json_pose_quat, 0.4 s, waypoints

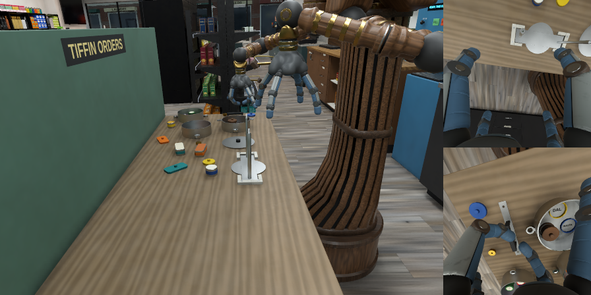R 504 -198 103, 1 1 -100, 86 51 1, 17, tips 0 -19 162, 146 0 158, 0 18 162, -145 0 158. L 377 539 278, 0 0 -100, 79 -61 0, 195, tips 0 110 179, 110 0 179, 0 -110 179, -110 0 179. Base. Camera 564 1532 537, 4 -93 -38, -100 -2 -5
{"right": {"position": [0.504, -0.198, 0.103], "rotation": [0.000, 0.496, 0.869, 0.005], "gripper": 0.017, "thumb": [0.000, -0.019, 0.162], "index": [0.146, 0.000, 0.158], "middle": [0.000, 0.018, 0.162], "ring": [-0.145, 0.000, 0.158]}, "left": {"position": [0.377, 0.539, 0.278], "rotation": [0.001, 0.896, 0.443, -0.001], "gripper": 0.195, "thumb": [0.000, 0.110, 0.179], "index": [0.110, 0.000, 0.179], "middle": [0.000, -0.110, 0.179], "ring": [-0.110, 0.000, 0.179]}, "base": [0.000, 0.000, 0.000]}

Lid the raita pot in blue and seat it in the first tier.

{"right": {"position": [0.438, -0.307, 0.083], "rotation": [0.002, 0.468, 0.884, 0.000], "index": [0.146, 0.000, 0.157], "ring": [-0.146, 0.000, 0.158]}, "left": {"position": [0.377, 0.538, 0.278], "rotation": [0.000, 0.896, 0.443, -0.001]}}
